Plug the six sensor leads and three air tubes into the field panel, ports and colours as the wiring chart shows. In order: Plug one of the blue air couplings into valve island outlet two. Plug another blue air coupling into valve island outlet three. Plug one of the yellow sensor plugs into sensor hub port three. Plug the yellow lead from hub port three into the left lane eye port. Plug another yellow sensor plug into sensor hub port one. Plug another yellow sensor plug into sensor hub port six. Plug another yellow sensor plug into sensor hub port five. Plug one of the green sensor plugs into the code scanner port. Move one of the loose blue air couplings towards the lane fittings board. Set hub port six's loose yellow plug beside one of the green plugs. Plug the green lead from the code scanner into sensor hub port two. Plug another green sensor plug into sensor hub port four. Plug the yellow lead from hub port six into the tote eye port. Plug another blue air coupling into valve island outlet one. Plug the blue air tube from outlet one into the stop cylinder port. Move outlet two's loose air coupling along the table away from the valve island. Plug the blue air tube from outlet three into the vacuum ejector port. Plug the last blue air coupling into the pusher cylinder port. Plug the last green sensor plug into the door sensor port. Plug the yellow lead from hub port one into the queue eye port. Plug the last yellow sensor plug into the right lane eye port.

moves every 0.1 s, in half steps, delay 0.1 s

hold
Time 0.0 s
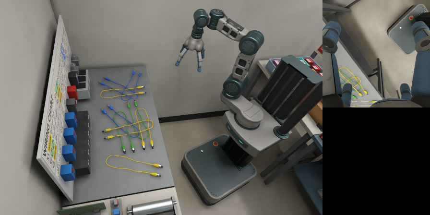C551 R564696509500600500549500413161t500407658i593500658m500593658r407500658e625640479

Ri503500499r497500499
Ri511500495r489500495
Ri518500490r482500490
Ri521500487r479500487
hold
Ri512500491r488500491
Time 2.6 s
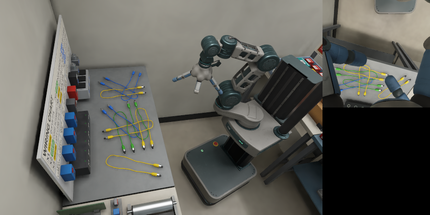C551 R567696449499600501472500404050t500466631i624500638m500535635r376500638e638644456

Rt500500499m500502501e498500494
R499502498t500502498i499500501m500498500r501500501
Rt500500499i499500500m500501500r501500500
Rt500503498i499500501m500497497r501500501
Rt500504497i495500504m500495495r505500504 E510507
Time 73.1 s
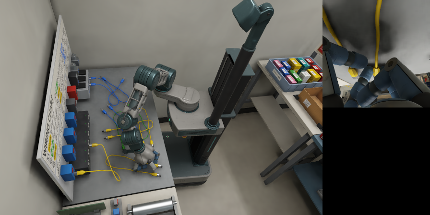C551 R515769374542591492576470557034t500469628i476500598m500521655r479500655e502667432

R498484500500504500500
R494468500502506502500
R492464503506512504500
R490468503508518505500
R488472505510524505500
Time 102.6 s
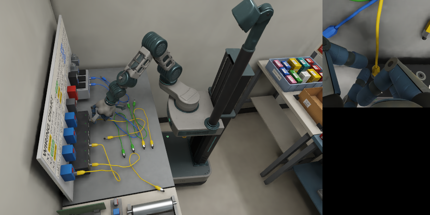C551 R439753433456589489459469414043t500469628i476500598m500531657r469500657e510648474

R588476496509448489500
R595488485511436487500
R595498477511428485500
R592504473507424487500
R592506471503422490500
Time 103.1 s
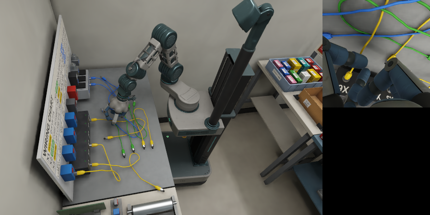C551 R461750430474594478506479402043t500469628i476500598m500531657r469500657e519644482

R592508470499420492500
R590508468495422492500
R590510466492424495500
R588514462490428497500
R577514461488438499500
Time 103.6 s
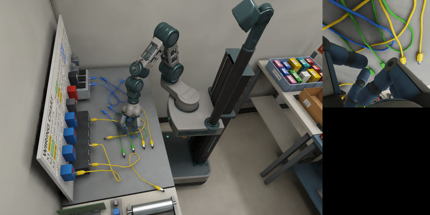C551 R486753421499594465568475431043t500469628i476500598m500531657r469500657e521643484

R562514464488450499500
R540510475490464499500
R519506487494478498500
R506502496496490498500
hold
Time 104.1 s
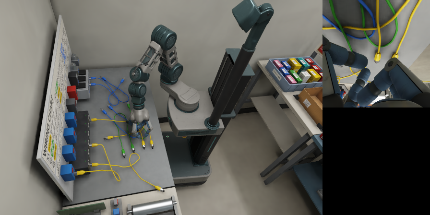C551 R498755414513591460587471461043t500469628i476500598m500531657r469500657e518644480

hold
R506516496504506502500
R509534489508512503500e500508476
R511546487508514503500e496516466
R509546489508512501500
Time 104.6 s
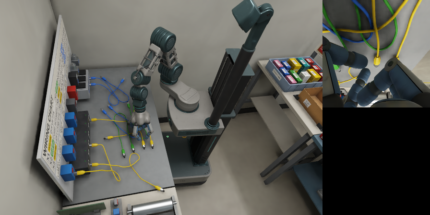C551 R500760413510592462585473456043t500469628i476500598m500531657r469500657e518645477

R505534492
R502522494
R502512498
R500508500
hold
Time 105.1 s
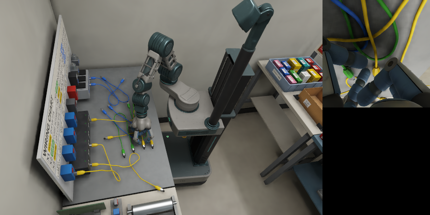C551 R501768411508593465584474452043t500469628i476500598m500531657r469500657e515648470

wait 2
Rm500495501r505500501
Rm500491498r509500498
Rm500488495r512500495
Rm500488495r512500495
Rm500488494r512500494
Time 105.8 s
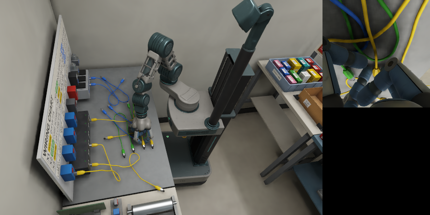C551 R501768411508593465584474452035t500469628i476500598m500523656r477500656e515648470

Rm500488494r512500494
hold
hold
hold
R498482506500504500500
R495464512502510500500
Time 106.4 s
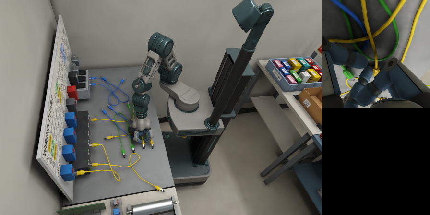C551 R501767411508593465584474451033t500469628i476500598m500521655r479500655e516648471

R491454521504518500500
R488456525504524500500
R482462529506530502500
R478468534506536502500
R476474536506536502500
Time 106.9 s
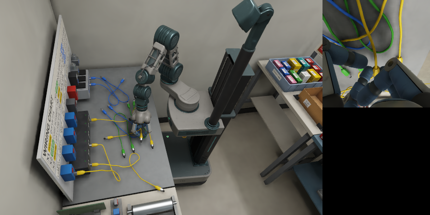C551 R497756418500594467571477433033t500469628i476500598m500521655r479500655e524642482

R472480536504536502500
R468486532504538502500
R464490529502538502500
R457494519502536502500
R455498513502536504500
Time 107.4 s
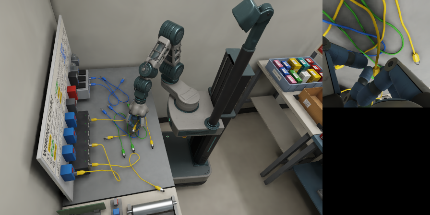C551 R489752426489595472547480414033t500469628i476500598m500521655r479500655e528641487

R452502505500538504500
R452502499498538504500
R452504495498536506500
R449506492498536506500
R451506489496536506500
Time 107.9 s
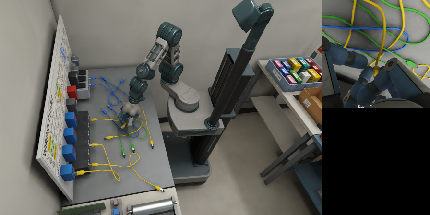C551 R474752427475594478512480403033t500469628i476500598m500521655r479500655e523642482

R451506491494538506500
R451506491494538506500
R449506490495536508500e482518469
R449506488495536508500
R451506489493536509500
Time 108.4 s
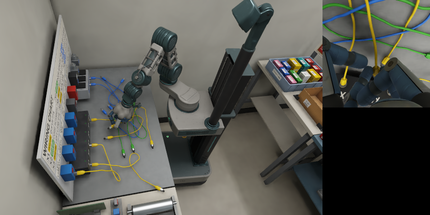C551 R462754425465592484482476405033t500469628i476500598m500521655r479500655e519645475

R449506488493532509500
R447504488493528509500
R449502486492522507500
R451502487494516504500
R465502490498510504500
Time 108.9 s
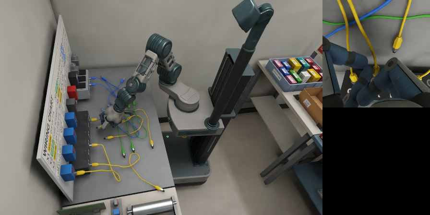C551 R447755422455589489458468415033t500469628i476500598m500521654r479500655e512649467

R480500495
R492498499498502502500
hold
hold
hold
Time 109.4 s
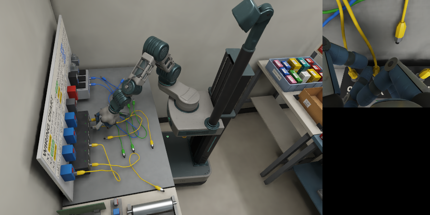C551 R442755420453588490454466418033t500469628i476500598m500521654r479500655e510651465

hold
hold
hold
hold
R496500498
R490500495
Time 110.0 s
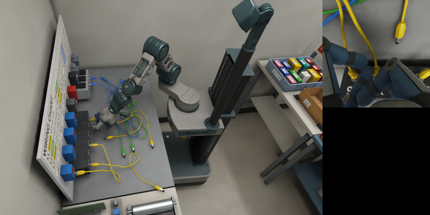C551 R442755420453588490454466418033t500469628i476500598m500521654r479500655e510651465

R490500495
R492500497
R492500499
R492500501
hold
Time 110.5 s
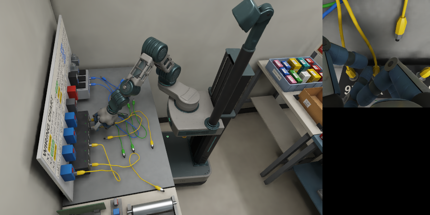C551 R440756419453588490454466418033t500469628i476500598m500521654r479500654e508651464

hold
hold
hold
hold
hold
hold
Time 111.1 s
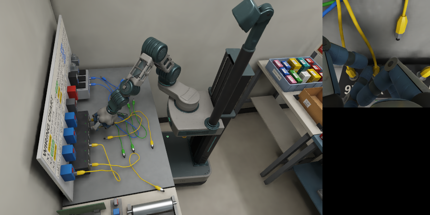C551 R439756420453588490454466418033t500469628i476500598m500520654r479500654e508651464

hold
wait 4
R496502498
R490502497500500498500
R488502495
R488502497
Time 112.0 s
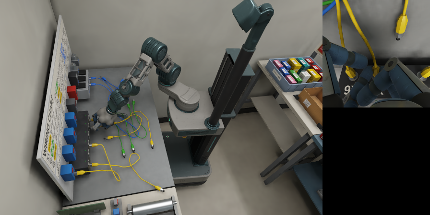C551 R439756419454588490454466418032t500469628i476500598m500519654r480500654e507652464

R486500497
R484500495
R484502495
R484502497
hold
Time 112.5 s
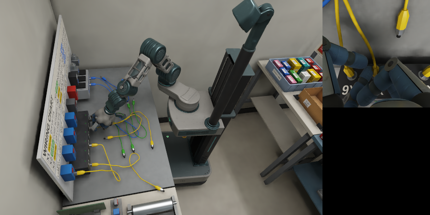C551 R437756419454588490454467418030t500469628i476500598m500518653r480500654e506652463

R488500497
R494500498
R500498500
R500500500
Rm500490495
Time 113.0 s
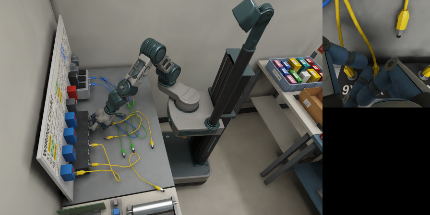C551 R437756419454588490454466418032t500469628i476500598m500519653r479500654e506652463

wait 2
Rm500505499r495500499
hold
Rm500505499r495500499
Rm500505499r495500499
Rm500508501r493500501
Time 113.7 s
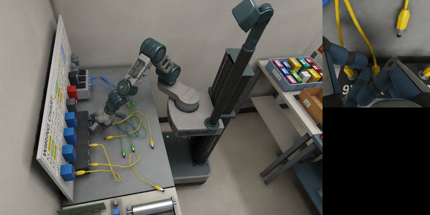C551 R437756419454588490454466418036t500469628i476500598m500524653r474500654e506652463

Rm500506503r496500503
Rm500501502r500500502
Rm500498502r502500502
Rm500499502r500500502
hold
Rm500502502
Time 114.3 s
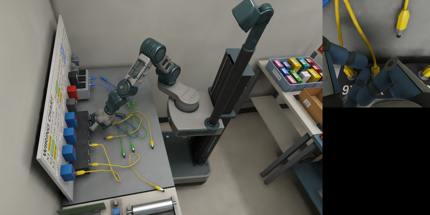C551 R437756419454588490454466418042t500469628i476500598m500529656r470500657e506652463

hold
R504498500
R521488507504490498500
R541478513506478496500
R559470516507462491500
R573468519511448487500
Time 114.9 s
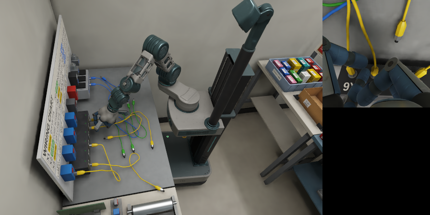C551 R443753420457589487463470412043t500469628i476500598m500531657r469500657e509650466

R579468515511436487500
R579472511509428487500
R579476507507424487500
R576480499503422488500
R573488485499422490500
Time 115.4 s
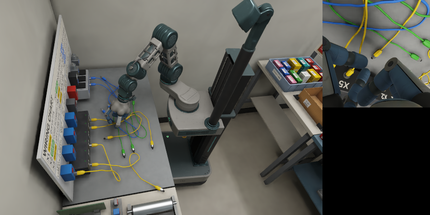C551 R467745423481595473527479406043t500469628i476500598m500531657r469500657e521643483

R568498471495422492500
R559514456494424494500
R546530447490428497500
R533542450488438499500e455526463
R521544462488450499500e456532467
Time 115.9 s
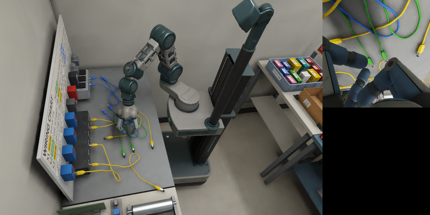C551 R481749412504593464576473440043t500469628i476500598m500531657r469500657e517644480

R511532479490466499500
R503520488492480499500
R502510494496490500500
hold
hold
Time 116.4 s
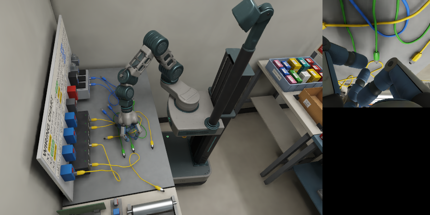C551 R484755408514591460587470462043t500469628i476500598m500531657r469500657e509649475

hold
R502518496500500500500
R503538490
R505548484502498500500
R505550486502498502500
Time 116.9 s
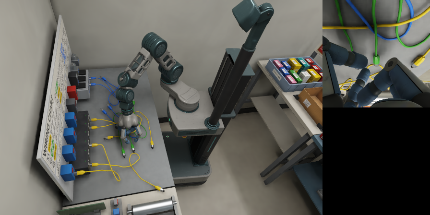C551 R485762406514591461588470462043t500469628i476500598m500531657r469500657e506652471

R501538492
R502524496
R500512498
R502508500
R500504500
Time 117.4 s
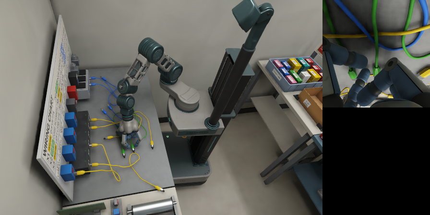C551 R485768404514591461588471462043t500469628i476500598m500531657r469500657e504655467

hold
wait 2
Rm500495501r505500501
Rm500493499r508500499
Rm500488495r512500495
Rm500488495r512500495
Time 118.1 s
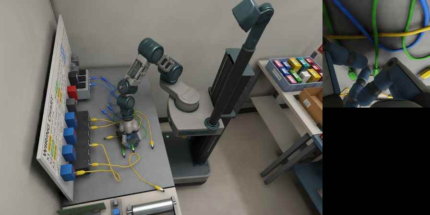C551 R485768405513591461588471462040t500469628i476500598m500527658r473500658e504655467

Rm500488495r512500495
Rm500488494r512500494
hold
hold
hold
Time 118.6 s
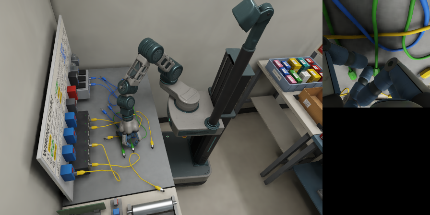C551 R485768404513591461588471462033t500469628i476500598m500521655r479500655e504655467

R500480502500504500500
R500458504502508500500
R503444510504514500500
R505438512506522500500
R505436516508530499500
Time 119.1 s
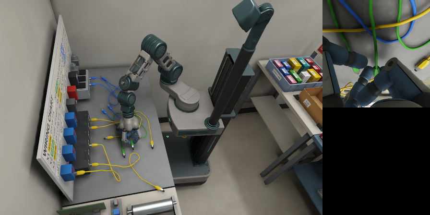C551 R485759406510592462584472454033t500469628i476500598m500521655r479500655e511649473

R504438522510534499500
R500440526508536499500
R496442526506536500500
R490446529506536500500
R484450531506536500500
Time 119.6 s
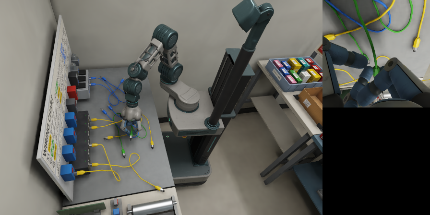C551 R485744412499594466567475430033t500469628i476500598m500521655r479500655e521643481

R476456534506536502500
R468462532504538502500
R462468529502538502500
R456474527502538502500
R452480525502536504500
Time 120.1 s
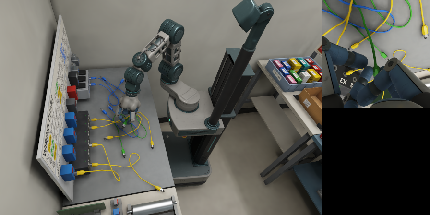C551 R476732421486595472536479409033t500469628i476500598m500521655r479500655e528640489

R450484524500536504500
R449486520500538504500
R447488518498538506500
R445492516498536506500
R445492516496536506500
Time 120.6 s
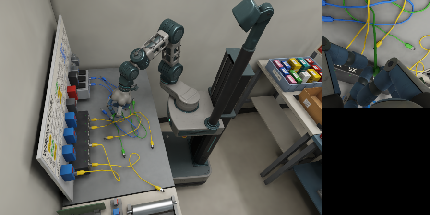C551 R463728427475594478506479402033t500469628i476500598m500521655r479500655e527640489

R445492516496538506500
R445490516495538508500
R443492514495536508500
R443494510495534508500
R440494506493532509500
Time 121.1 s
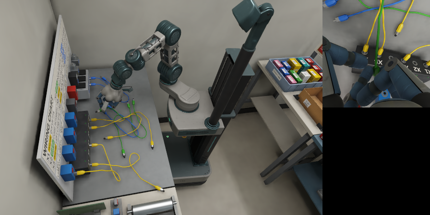C551 R448726431464592485474474407033t500469628i476500598m500521655r479500655e523641485

R440494504492530507500
R440496500494522506500e468514476
R443498494496514504500e468516478
R462498495498508504500e477514484
R478498496
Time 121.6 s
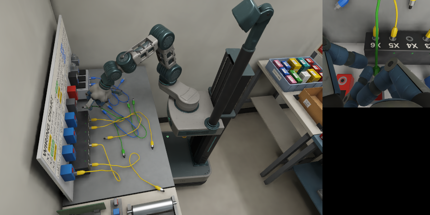C551 R430725432456589490454468417033t500469628i476500598m500521655r479500655e514645478

hold
R498500498
hold
hold
hold
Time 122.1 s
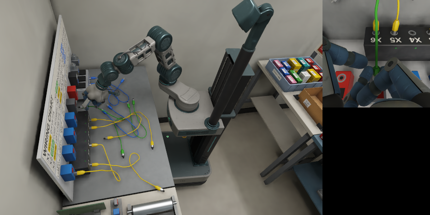C551 R429725431455589490454467418033t500469628i476500598m500521655r479500655e513645478

R496500498500500498500
R494498496502500498500
R492500497502500498500
R492500497
R492500499
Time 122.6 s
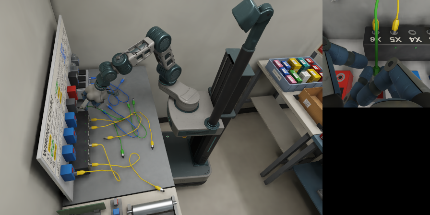C551 R428725430456589491453468417033t500469628i476500598m500521655r479500655e512645477

R494500498
hold
hold
R492500501
R488500499
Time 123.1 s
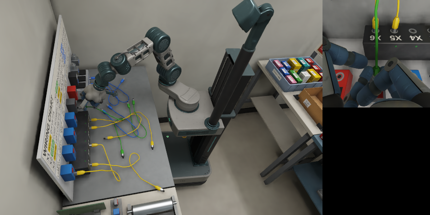C551 R426725430456589491453468417033t500469628i476500598m500521654r480500654e511646476

R486502497
R486502497
R486500497
R484500497
R482502497
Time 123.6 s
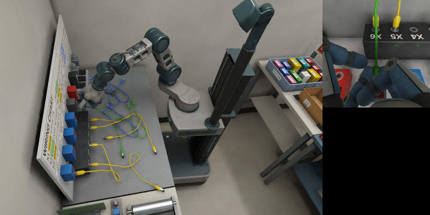C551 R425725430456589491453469417033t500469628i476500598m500521654r480500654e509646475

R482502497
R484500497
hold
R492500499
R498500500
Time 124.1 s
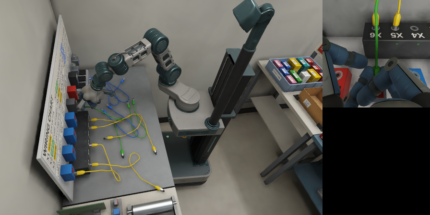C551 R424725430457590491453469417033t500469628i476500598m500520654r480500654e508647475

R498500500
hold
hold
Rm500505499r495500499
hold
Rm500505499r495500499
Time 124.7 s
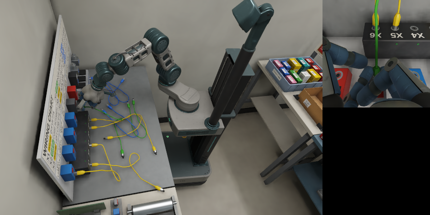C551 R424725430456589491453468417034t500469628i476500598m500522654r479500654e509646475

Rm500505499r495500499
Rm500507500r493500501
Rm500505503r495500503
Rm500500502r499500502
Rr501500502
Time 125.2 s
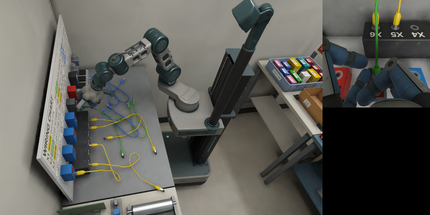C551 R424725430456589491453468417043t500469628i476500598m500531654r470500655e509647475

Rm500499502r500500502
hold
Rm500501502
Rr500500501
R504498502500502500500
R520490505500506498500
R543480507498510496500
R564480504498518494500
